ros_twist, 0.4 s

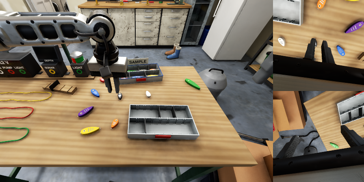R 321 -279 1088, 0 0 -100, 8 100 0, 110. L 412 125 937, 0 0 -100, -3 100 0, 17. Base. Head 6 45. Camera 121 9 1225, 71 8 -70, 11 -99 0

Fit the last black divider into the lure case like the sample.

right_twist: {linear: {x: 0.000, y: 0.000, z: 0.000}, angular: {x: 0.00, y: 0.00, z: 0.00}}
right_gripper: {position: 0.110}
left_twist: {linear: {x: 0.044, y: 0.230, z: 0.001}, angular: {x: 0.00, y: 0.00, z: -0.08}}
left_gripper: {position: 0.017}
cmd_vel: {linear: {x: 0.000, y: 0.000}, angular: {z: 0.000}}
head: {pan: 0.00, tilt: 0.00}
